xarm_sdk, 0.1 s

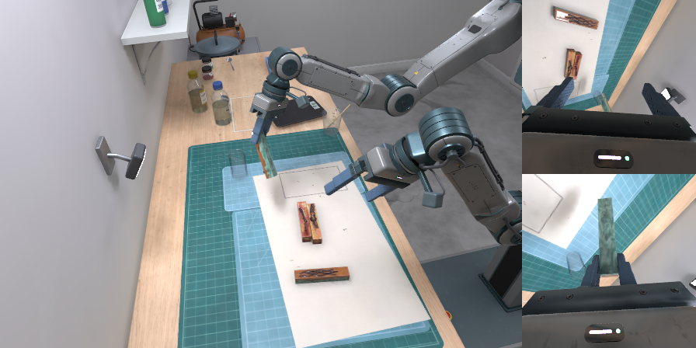R 845 -177 1133, 42 15 -89, 62 67 41, 25. L 713 144 1191, 56 -32 -77, 83 16 54, 110. Camera 960 630 1714, -10 -75 -66, -98 20 -7
right.set_servo_cartesian([845.4, -176.7, 1132.7, 155.5, 11.0, 132.6])
right.set_gripper_position(193)
left.set_servo_cartesian([712.6, 143.7, 1191.2, 145.0, 20.4, 86.9])
left.set_gripper_position(848)

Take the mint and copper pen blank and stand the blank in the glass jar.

right.set_servo_cartesian([862.7, -214.7, 1132.9, 160.8, 21.3, 137.6])
right.set_gripper_position(2)
left.set_servo_cartesian([712.4, 143.2, 1191.3, 144.9, 20.4, 86.8])
left.set_gripper_position(850)
